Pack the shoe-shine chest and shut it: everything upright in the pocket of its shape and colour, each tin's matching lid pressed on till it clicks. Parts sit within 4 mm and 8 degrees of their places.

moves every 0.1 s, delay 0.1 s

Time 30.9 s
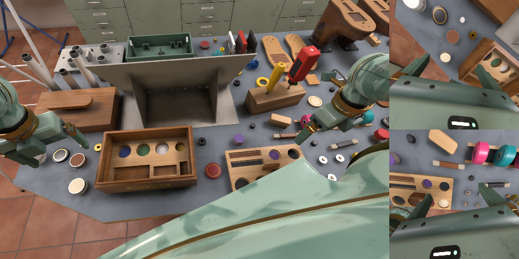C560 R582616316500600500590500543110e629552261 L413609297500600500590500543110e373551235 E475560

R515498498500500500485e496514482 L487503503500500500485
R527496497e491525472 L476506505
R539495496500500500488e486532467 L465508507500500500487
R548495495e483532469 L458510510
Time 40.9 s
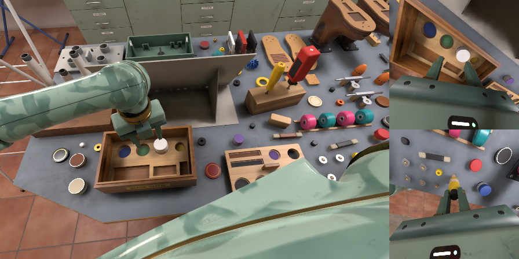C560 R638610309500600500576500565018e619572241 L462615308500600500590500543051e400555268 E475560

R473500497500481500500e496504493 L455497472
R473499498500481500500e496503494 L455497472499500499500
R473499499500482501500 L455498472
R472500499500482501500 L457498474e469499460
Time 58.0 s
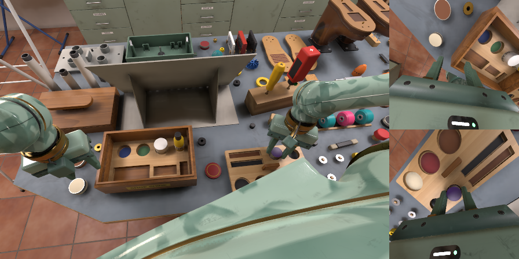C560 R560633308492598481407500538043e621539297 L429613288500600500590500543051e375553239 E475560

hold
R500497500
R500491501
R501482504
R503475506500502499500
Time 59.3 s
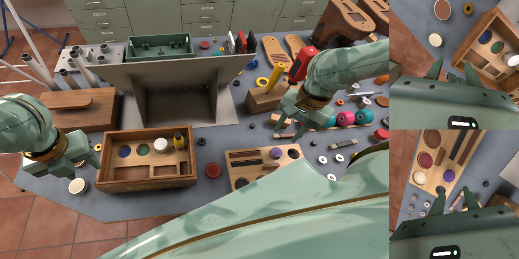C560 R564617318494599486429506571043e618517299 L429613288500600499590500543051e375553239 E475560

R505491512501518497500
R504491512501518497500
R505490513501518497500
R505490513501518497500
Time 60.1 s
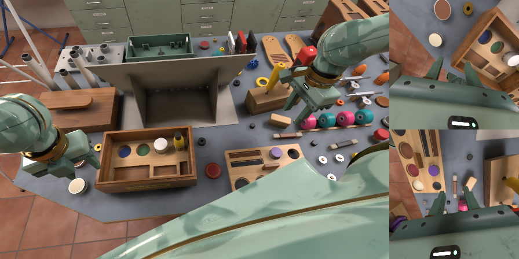C560 R568609329497600493478506597043e614508299 L429613288500600500590500543051e375553239 E475560

R505491512502518498500
R505490512501518498500
R505490512501518498500
R504490512502518498500
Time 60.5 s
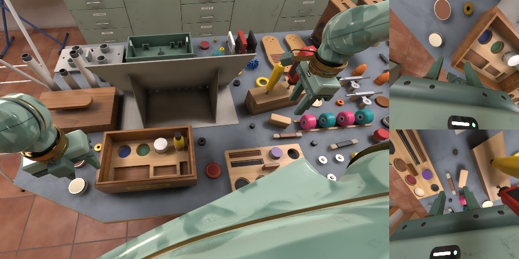C560 R570604335498600496505504600043e612503300 L429613288500600500590500543051e375553239 E475560

R504493512502517499500
R504497509502514499500
R503502507502510499500
R502508504501506500500
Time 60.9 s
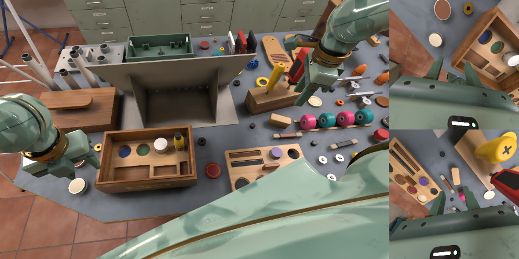C560 R571602339500600500529501596043e610501300 L429613288500600500590500543051e375553239 E475560

R500510501
hold
R500501500
hold
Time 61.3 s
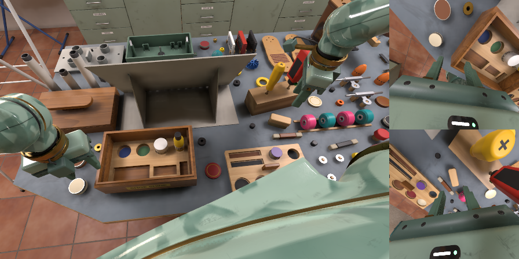C560 R571605340499600500532500595043e611503302 L429613288500600500590500543051e375553239 E475560

hold
hold
R499505499500500499500
R498512499
R499519499
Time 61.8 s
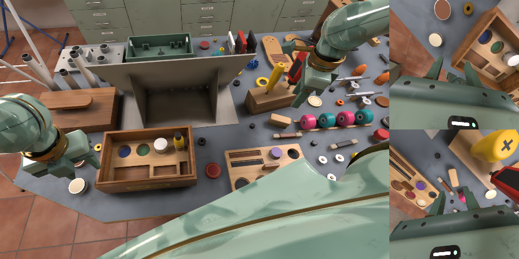C560 R571608340500600500532500595043e610505303 L429613288500600500590500543051e375553239 E475560

R500524500e505524507
R500527500
R500527500
R500527500
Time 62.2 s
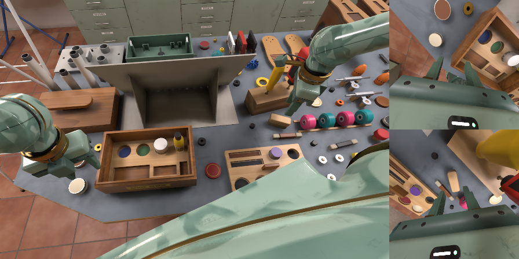C560 R571620340500600500532500595043e612516306 L429613288500600500590500543051e375553239 E475560

R500526499
R501526499501501500500
R501525500
R500521500
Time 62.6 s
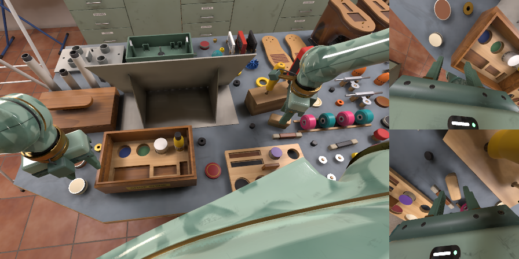C560 R571631340501600500533500595043e611524310 L429613288500600500590500543051e375553239 E475560

R500515500
R500507500
hold
hold
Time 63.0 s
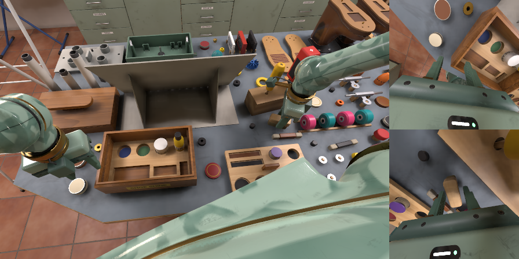C560 R571636340500600500532500595043e609525312 L429613288500600500590500543051e375553239 E475560

R500500499500500500480
hold
hold
R500499500
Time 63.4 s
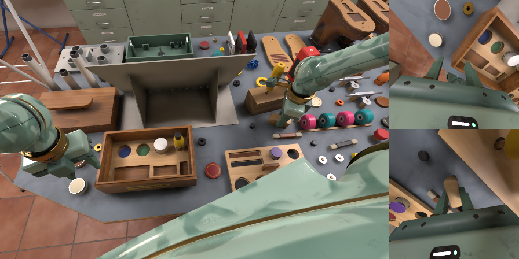C560 R571636340500600500532500595027e609525312 L429613288500600499590500543051e375553239 E475560

R500499500500500500494
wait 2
Re504505497
Re508509494
Re507511491
R500497499e509510490
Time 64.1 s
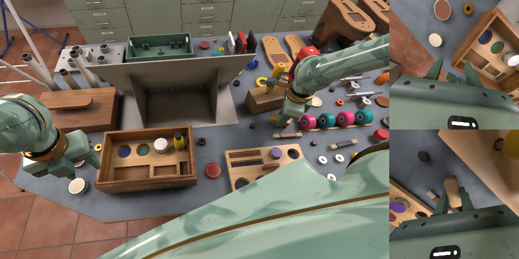C560 R571635340500600500532500595027e611528310 L429613288500600499590500543051e375553239 E475560

R500491498
R501482495
R502471491500499500500e529536455
R504469487500495500500
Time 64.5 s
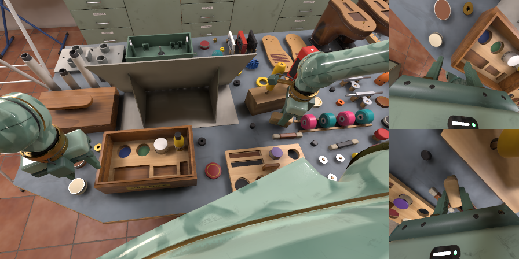C560 R572629339500600500532500595027e620537298 L429613288501600499590500543051e375553238 E475560

R512477482500490500500
R518486478500486500500
R521492476499483499500
R523495475500482499500
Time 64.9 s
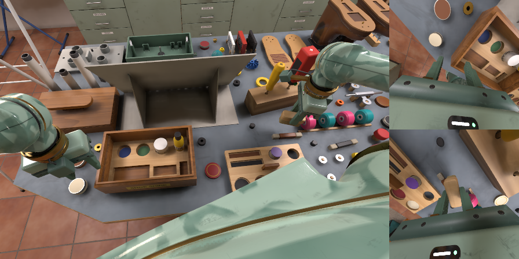C560 R577621331499600500517500599027e626555276 L429613288501600499590500543051e375553239 E475560

R523496474500482499500
R523496474500482499500
R522496474499481499500e497511460
R517497476499482500500e492517463
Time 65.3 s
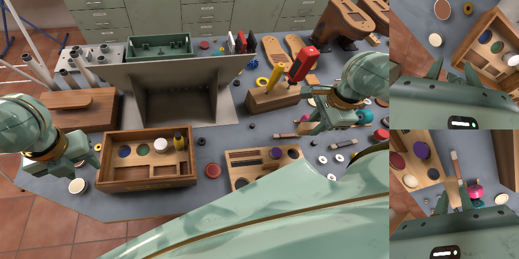C560 R587619320500600500489500599027e626561257 L429613288501600499590500543051e375553239 E475560

R509497478500484500500e491514470
R497496483500488500500e495506483
R484496489500492499500e500499500
R469497496e505495518
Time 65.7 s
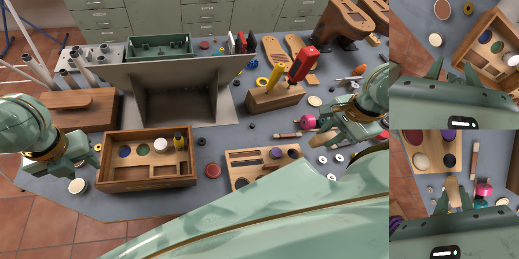C559 R588617312500600500469500595027e624565249 L429613288500600500590500543051e375553239 E475560

R457497501499500500500e507492538
R450496504499502501500
R447496505500503501500
R453497504500503501500
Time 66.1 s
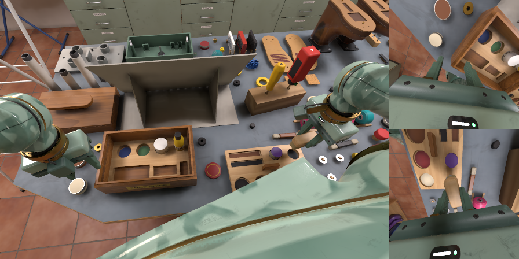C560 R569616312501600500468500595027e626559271 L429613288500600500590500543051e375553239 E475560

R468497502
R479498501500502502500
R482499501e493482529
R482499502500501501500e490485530
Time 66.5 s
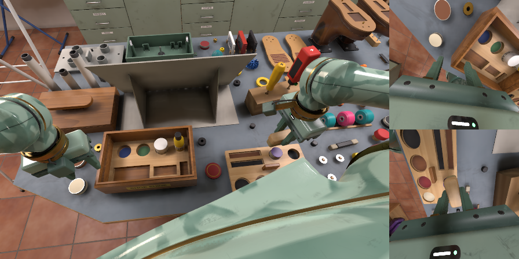C560 R556616313500600500471500596027e623549289 L429613288500600500590500543051e375553239 E475560

R484498502499502500500e491503519
R483498502e489529508
R472498501500502500500e477553509
R459497502501502500500e463558520
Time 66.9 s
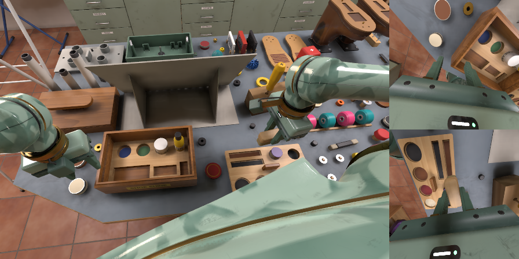C560 R549615313500600499474501596027e616560295 L429613288500600500590500543051e375553239 E475560

R451495502501502500500e453547530
R448494498500503500500e449533535
R448492493500503501500e447520535
R449491488501504501500e446511534
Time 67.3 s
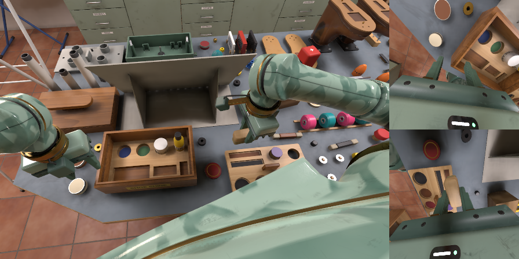C560 R528613312501600499478501597027e594576309 L429613288500600499590500543051e375553239 E475560

R451490484501504501500e445504532
R451490482500504501500e444497530
R452490481499504500500e443489528
R452491480499505500500
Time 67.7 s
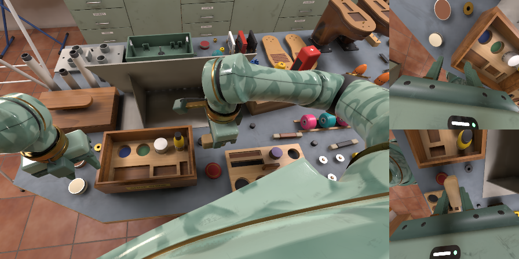C560 R506609305500600500483500599027e569574323 L429613288500600499590500543051e375553239 E475560

R452493480499505501500
R452497481499504501500e445499504
R457509485500503501500e455511493
R465524490e470525482
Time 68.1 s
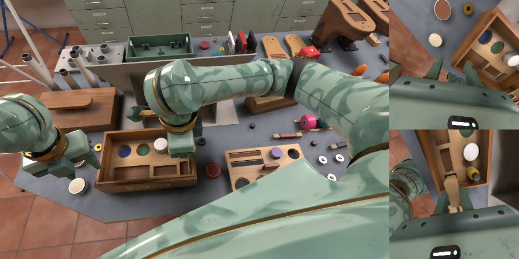C560 R485608297501600500489500599027e546574325 L429613288500600499590500543051e375553239 E475560

R475536494e486535473
R485541497499501502500e498538469
R493536498e505532472
R498527499500501501500e506523479
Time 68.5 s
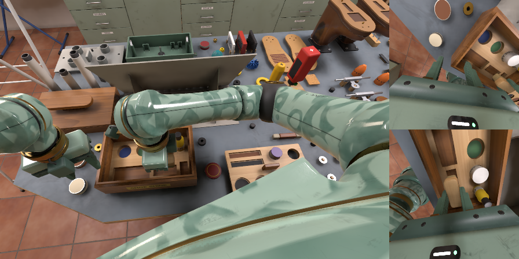C560 R475623295500600500490500599027e542588314 L429613288500600499590500543051e375553239 E475560

R501516500e505513487
hold
R501501500
hold
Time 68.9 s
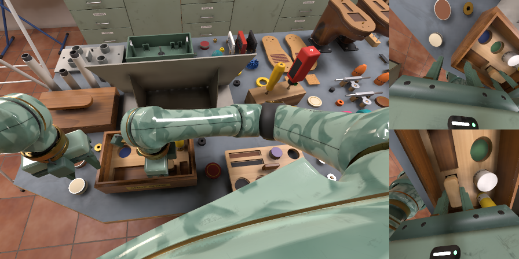C560 R475629295500600500490500600027e543591311 L429613288500600500590500543051e375553239 E475560

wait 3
R501501500
R501502500
R502503499
R502504499
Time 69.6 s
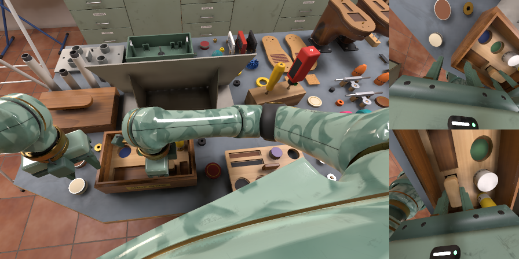C560 R475630295500600500491500600027e544592310 L429613288500600500590500543051e375553239 E475560

R501505499500499500500
R501505499
R501505499
R500505500
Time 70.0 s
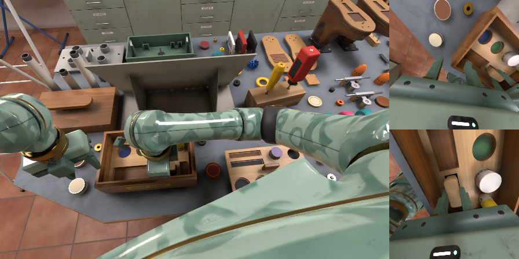C560 R476632294500600500490500599027e545593309 L429613288500600500590500543051e375553239 E475560

R500505500
R500504500
R500503500
hold
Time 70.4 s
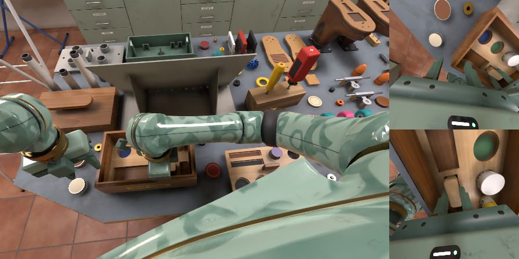C560 R476634295500600500490500599027e545594308 L429613288500600500590500543051e375553239 E475560

R500499500
hold
hold
R501500499
hold
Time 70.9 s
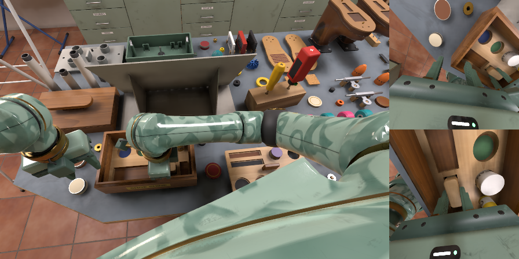C560 R476634295500600500490500599027e545594308 L429613288500600499590500543051e375553239 E475560

hold
R500500499500500500510
hold
hold
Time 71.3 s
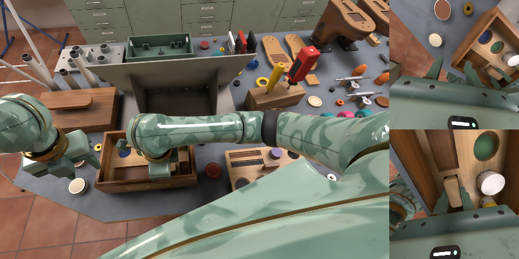C560 R476634295500600500490500599037e545594308 L429613288500600500590500543051e375553239 E475560

R500499500
R500496500
R500491500
R501482500
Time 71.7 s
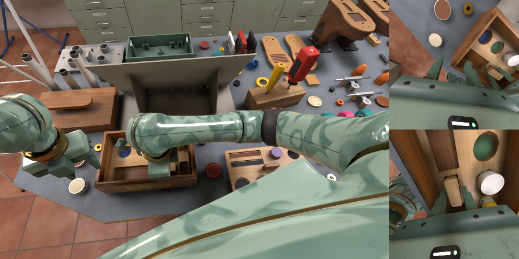C560 R476632295500600500490500599037e545593309 L429613288500600500590500543051e375553239 E475560

R501470500
R500461500
R500457500e487466527
R501457500500500499500e487463526
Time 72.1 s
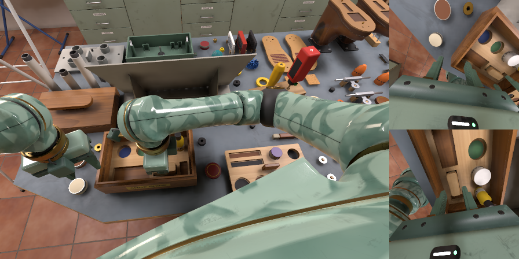C560 R476617295499600500490500599037e541581319 L429613288500600499590500543051e375553239 E475560

R501456500e487460524
R501456500e488458522
R500456499e490457519
R503456501e494457516
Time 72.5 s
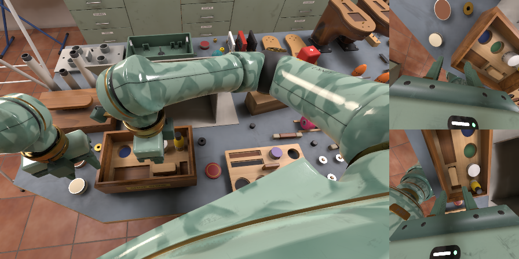C560 R476598295500600500490500599037e536563329 L429613288500600499590500543051e375553239 E475560

R507456505e501457514
R515463510e513461513
R524475517e527474511
R532490523e540488507
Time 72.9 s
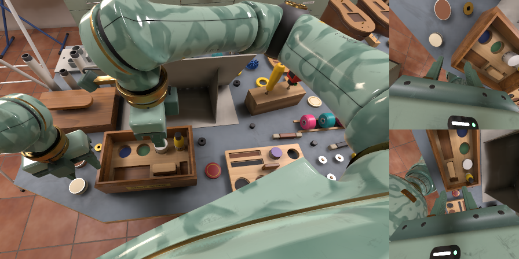C560 R482582299500600500490500599037e542548335 L429613288501600500590500543051e375553239 E475560

R537506527e550500502
R539517527500501499500e554511497
R539522526e552520491
R540523525500500499497e551523485
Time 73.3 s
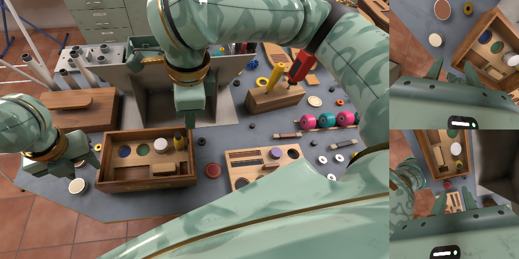C560 R498588311500600500491500600037e564552334 L429613288501600500590500543051e375553239 E475560

R542523523501500498500
R543523519501501498500
R544523516501501498500
R545523514501500497500
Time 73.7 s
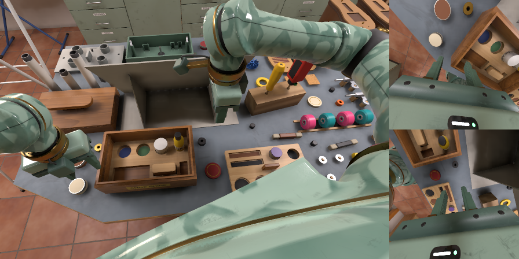C560 R517598320502600500491500600034e586559324 L429613288501600500590500543051e375553239 E475560

R546523511500500496500e541505472
R548522509500501495500
R549522506501501495500
R548521504501500495500
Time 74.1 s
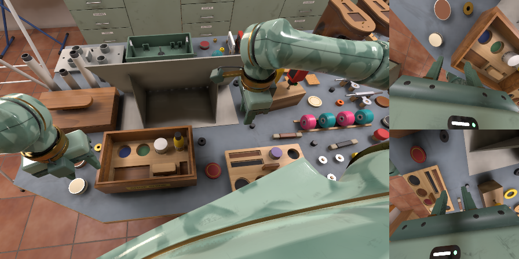C560 R538608325509600501492500600034e604558312 L429613288501600500590500543051e375553239 E475560

R549521502501500495500
R549521502501500495500
R549521501500501495500
R544523501500501495497
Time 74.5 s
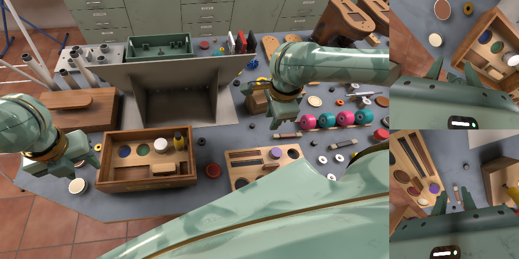C560 R559618326516599501492500600034e617547302 L429613288501600500590500543051e375553239 E475560

R537528501501500496500
R526529501
R514525500500500499500
R505517500
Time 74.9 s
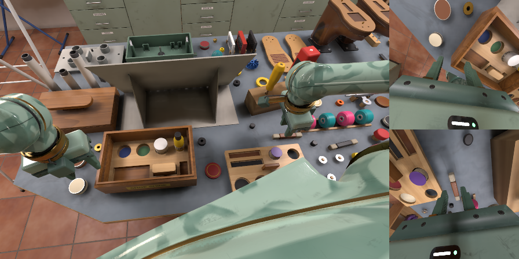C560 R571630327520598502492500600031e619544299 L429613288500600500590500543051e375553239 E475560

R501507500
hold
hold
hold
hold
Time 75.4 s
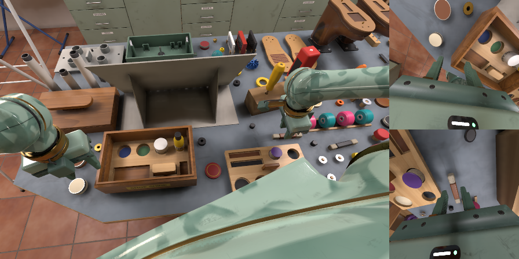C560 R572632327520598502492500600031e619545299 L429613288500600500590500543051e375553239 E475560

R501506499
R502512499
R502514499500501500500
R502512499
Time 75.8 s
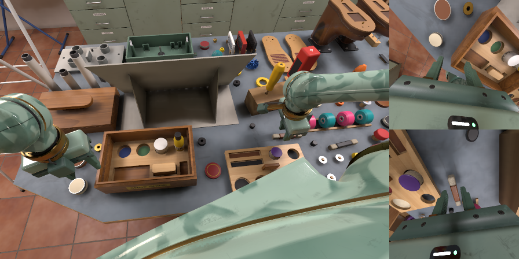C560 R572636326520598501493500600031e619547299 L429613288500600500590500543051e375553239 E475560

R501507499
hold
R500500500
R500500500500500500479
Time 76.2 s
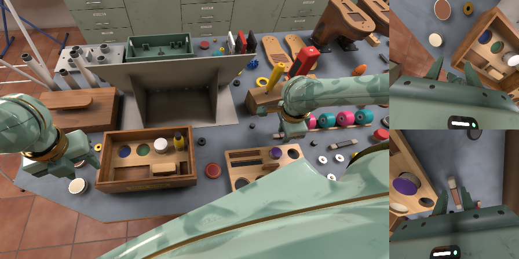C560 R573638326520598501493500600031e618548299 L429613288500600500590500543051e375553239 E475560

hold
hold
hold
hold
R500499500500500500494
R500499500500500500504
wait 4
R499494500
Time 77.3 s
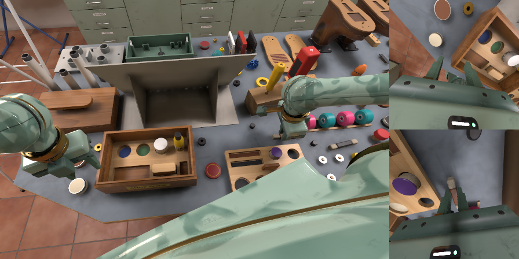C560 R573638326520598501493500600015e618548299 L429613288500600500590500543051e375553239 E475560

R498488499
R496477499
R493468499
R491463499
